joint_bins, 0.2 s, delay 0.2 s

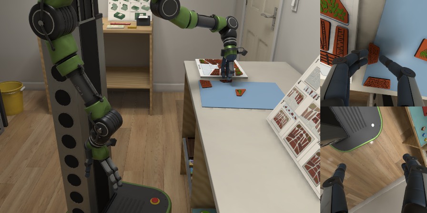R joints 2 -26 58 8 -63 13, 57 -218 650, 12 -9 -99, 94 -32 14, 126, tips 0 -75 146, 12 74 147, -12 74 147. L joints 40 8 71 38 -92 69, 425 424 850, 0 0 -100, 38 -92 0, 25, tips 0 21 145, 12 -20 147, -12 -20 147. Torso joints 804. Base. Camera 477 -991 1347, -24 87 -43, 96 27 1

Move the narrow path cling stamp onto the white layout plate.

127 128 128 128 128 128 255 128 128 128 128 128 128 128 128 128 128 128 128 128 128 128 50 128 128 128 128 128 128 128 128 128 128 128 128 128
